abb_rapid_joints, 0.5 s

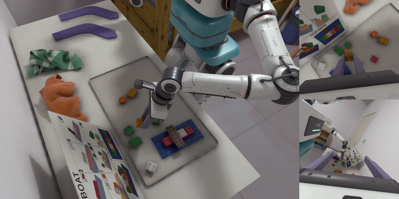R joints 21 25 34 125 -63 98 -47, 347 -195 396, 21 97 -7, 91 -17 38, 128. L joints 72 68 -82 110 -104 66 14, 485 299 84, 28 -16 -95, -48 -88 0, 30. Torso joints 337. Base. Camera 668 667 814, -28 -50 -82, -88 48 0
T_ROB_R: MoveAbsJ [20.7,25.5,33.6,124.9,-62.6,98.0,-46.8], vmax, fine, tool0;
T_ROB_R: g_MoveTo 128.0;
T_ROB_L: MoveAbsJ [72.1,68.4,-82.1,110.0,-103.6,65.7,14.2], vmax, fine, tool0;
T_ROB_L: g_MoveTo 30.2;
Set_torso [337.0];
Set_base [0.0,0.0,0.0];

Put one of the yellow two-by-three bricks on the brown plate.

T_ROB_L: MoveAbsJ [69.2,80.1,-81.3,117.9,-109.4,64.4,32.3], vmax, fine, tool0;
T_ROB_L: g_MoveTo 0.0;
